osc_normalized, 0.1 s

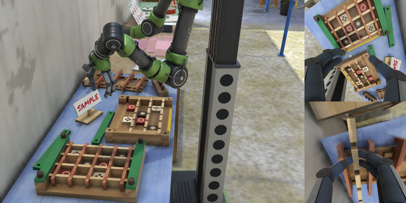R 544 -558 90, 1 5 -100, -96 28 0, 6, tips 0 -11 144, 12 12 146, -12 12 147. L 440 389 351, 3 2 -100, 76 -64 1, 59, tips 0 39 146, 12 -38 147, -12 -38 147. Base. Camera 287 1548 914, -3 -88 -47, -100 4 1

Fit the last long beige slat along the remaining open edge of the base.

[0.000, 0.005, 0.013, 0.000, 0.000, 0.000, 1.00, 0.000, 0.000, 0.000, 0.000, 0.000, 0.000, 0.000, 0.000, 0.000, 0.000, 0.000, 0.000, 0.000, 0.000, 0.000, 0.05, 0.000, 0.000, 0.000, 0.000, 0.000, 0.000, 0.000, 0.000, 0.000, 0.000, 0.000, 0.000]
